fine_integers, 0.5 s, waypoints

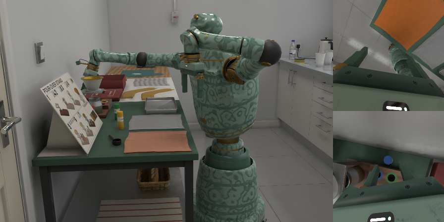R 680 -461 118, 43 2 -90, 2 -100 -1, 54. L 419 332 214, 0 0 -100, 0 -100 0, 110. Base. Camera 1085 1500 492, -41 -87 -25, -90 43 -2
68022,-46150,11839,-30526,-315,-6899,5362,41870,33211,21422,31412,12,-10,11000,0,0,0

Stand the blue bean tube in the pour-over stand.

68300,-45924,11360,-30540,-347,-6963,5362,41817,33216,21388,31411,13,-8,11000,-5,4,-10
